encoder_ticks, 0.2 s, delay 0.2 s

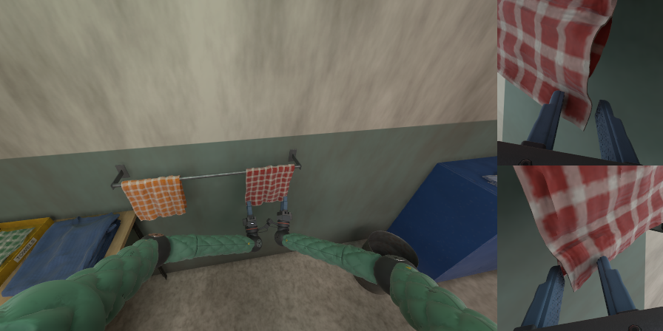R joints 47 21 -92 63 -82 -84 59, 897 -90 68, 81 1 59, -58 -19 80, 35. L joints 44 20 -92 66 -76 -99 33, 841 109 58, 76 25 60, 57 18 -80, 34. Torso joints 846. Base. Head 8 35. Camera 153 12 822, 81 11 -58, 14 -99 0
2578,2282,997,2761,1110,1088,2715,35,2545,2276,1005,2802,1184,926,2428,34,846,0,0,2048,2138,2446

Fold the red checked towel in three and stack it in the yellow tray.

2578,2281,997,2759,1110,1088,2715,23,2545,2277,1004,2803,1183,930,2431,23,846,0,0,2048,2137,2446
